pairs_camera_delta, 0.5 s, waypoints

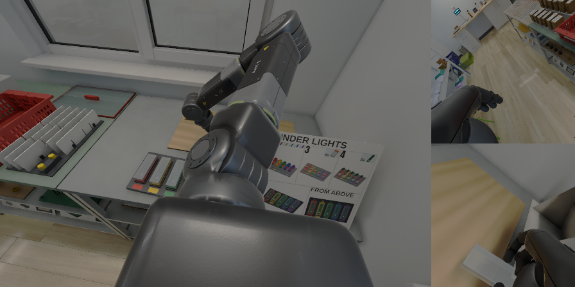R 27 1 717, -3 63 77, 99 10 -5, 19, tips 17 23 107, 17 69 108, 6 45 63, -10 43 56, -22 42 51. L -524 143 -56, -4 68 73, 99 14 -7, 96, tips 15 12 123, 21 -106 124, 4 -106 125, -13 -107 122, -28 -104 102. Base. Head -81 47. Camera 601, 4 -68 -74

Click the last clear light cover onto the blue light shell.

R: position x=-91 y=+80 z=-78 rotation rx=+1.3 ry=+3.3 rz=+3.4 grip=-15 thumb thumb_x=+1 thumb_y=+9 thumb_z=-4 index index_x=+2 index_y=-10 index_z=-4 middle middle_x=+0 middle_y=+0 middle_z=+0 ring ring_x=+0 ring_y=+0 ring_z=+0 little little_x=+0 little_y=+0 little_z=+0 | L: position x=-1 y=+0 z=+1 rotation rx=+0.0 ry=+0.0 rz=+0.0 | base forward=+0 left=+0 turn_left=+0.0
